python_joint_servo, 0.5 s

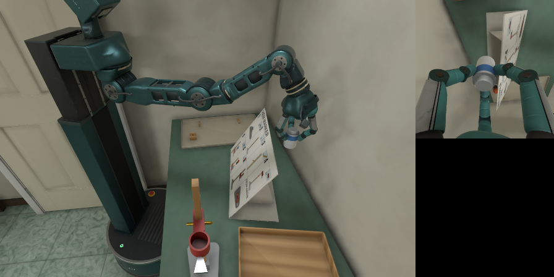R joints 6 87 41 -5 -89 -162, 717 -62 1082, 2 13 -99, -92 40 4, 34, tips 0 -25 152, 22 13 152, -22 13 152. Torso joints 533. Base. Camera 624 -687 1517, -23 76 -61, 96 26 -4
arm.servo_j([0.113, 1.513, 0.711, -0.086, -1.560, -2.825])
arm.gripper.move(0.034)
arm.move_thumb(0.000, -0.025, 0.152)
arm.move_index(0.022, 0.013, 0.152)
arm.move_middle(-0.022, 0.013, 0.152)
torso.move(0.533)
base.move(0.000, 0.000, 0.000)

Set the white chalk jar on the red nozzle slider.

arm.servo_j([0.299, 1.545, 0.714, -0.102, -1.565, -2.851])
arm.gripper.move(0.020)
arm.move_thumb(0.000, -0.011, 0.146)
arm.move_index(0.004, 0.002, 0.143)
arm.move_middle(-0.004, 0.003, 0.143)
